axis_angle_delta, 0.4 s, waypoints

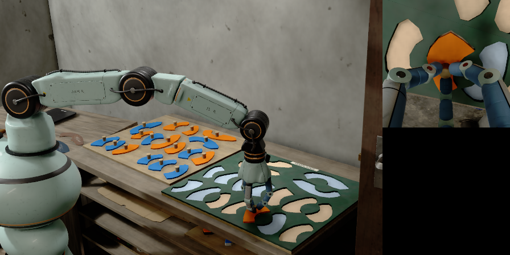R 344 -603 43, -2 1 -100, -23 -97 -1, 12, tips 0 -14 146, 11 6 146, -12 7 146. Base. Camera -696 -1478 817, 63 69 -36, 72 -69 -6

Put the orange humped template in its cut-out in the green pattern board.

position: 0.0 0.0 -0.6; gripper: 0.0; thumb: 0.0 0.1 -0.1; index: 0.0 0.0 0.0; middle: 0.1 -0.1 0.0
base: 0.0 0.0 0.0
